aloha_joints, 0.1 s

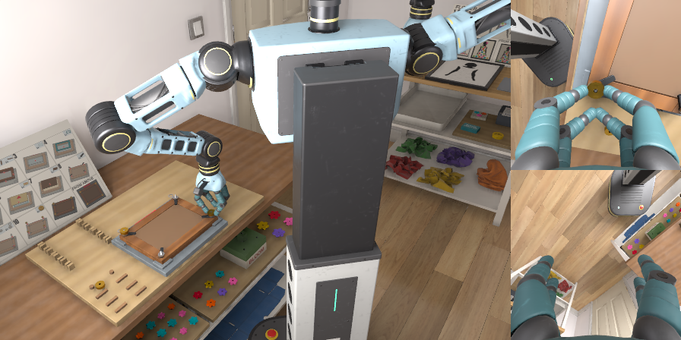R joints 20 115 -13 126 -66 83 118, 341 -369 425, 0 0 -100, 0 100 0, 112, tips 19 -66 131, 19 66 131, -19 66 131, -19 -66 131. L joints -35 69 -27 131 29 -63 -64, 189 281 76, 0 0 -100, 50 87 0, 17, tips 18 16 130, 19 -17 131, -19 -5 130, -19 5 130. Torso joints 830. Base. Camera -881 272 904, 83 -10 -55, -14 -99 -4
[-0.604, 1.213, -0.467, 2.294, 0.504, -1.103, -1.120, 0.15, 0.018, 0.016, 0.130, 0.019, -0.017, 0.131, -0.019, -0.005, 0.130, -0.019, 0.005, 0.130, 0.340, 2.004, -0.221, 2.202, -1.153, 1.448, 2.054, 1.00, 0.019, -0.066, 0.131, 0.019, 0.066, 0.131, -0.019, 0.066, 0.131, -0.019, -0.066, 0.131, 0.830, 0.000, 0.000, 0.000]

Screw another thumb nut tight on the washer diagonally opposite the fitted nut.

[-0.542, 1.244, -0.551, 2.305, 0.493, -1.094, -1.375, 0.02, 0.018, -0.002, 0.123, 0.019, 0.010, 0.117, -0.019, 0.019, 0.115, -0.019, -0.019, 0.115, 0.342, 2.005, -0.223, 2.202, -1.153, 1.448, 2.053, 1.00, 0.019, -0.066, 0.131, 0.019, 0.066, 0.131, -0.019, 0.066, 0.131, -0.019, -0.066, 0.131, 0.830, 0.000, 0.000, 0.000]
